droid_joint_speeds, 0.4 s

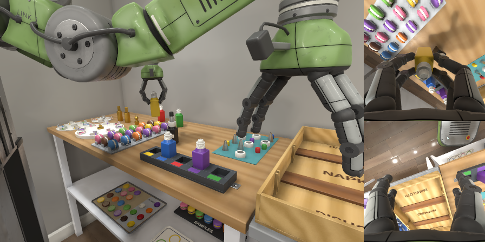R joints 42 -35 89 65 105 165 -27, 339 -428 1071, 0 0 -100, 0 100 0, 126, tips 18 -74 147, 18 74 147, -18 74 147, -18 -74 147. L joints 0 -49 93 71 116 152 -87, 393 197 1058, 2 1 -100, 91 -41 1, 33, tips 19 24 146, 18 -26 146, -18 -25 146, -18 24 146. Torso joints 833. Base. Camera 83 -563 1170, 49 84 -25, 86 -51 -4

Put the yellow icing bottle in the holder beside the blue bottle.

[-0.01, 0.01, 0.00, -0.01, 0.00, 0.00, 0.00, 0.00, 0.000, 0.000, 0.000, 0.000, 0.000, 0.000, 0.000, 0.000, 0.000, 0.000, 0.000, 0.000, -0.78, -0.11, -0.46, 0.70, -0.42, 0.48, 1.58, 0.85, 0.000, 0.000, 0.000, 0.000, 0.000, 0.000, 0.000, 0.000, 0.000, 0.000, 0.000, 0.000, 0.000, 0.000, 0.000, 0.000]
